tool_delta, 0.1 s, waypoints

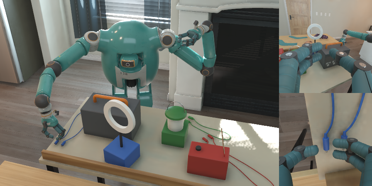R -481 1170 1328, 14 99 -7, 94 -15 -31, 24, tips 0 -21 129, 12 20 130, -12 20 130. L 214 798 1687, -69 7 -72, -72 -4 69, 13, tips 0 16 145, 12 -14 146, -12 -14 146. Base. Camera 2019, -2 56 83, 100 3 0

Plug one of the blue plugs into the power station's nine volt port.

R503497526501500501501t500500500i500500500m500500500 L500500500500500500501t500500500i500500500m500500500 B500500500
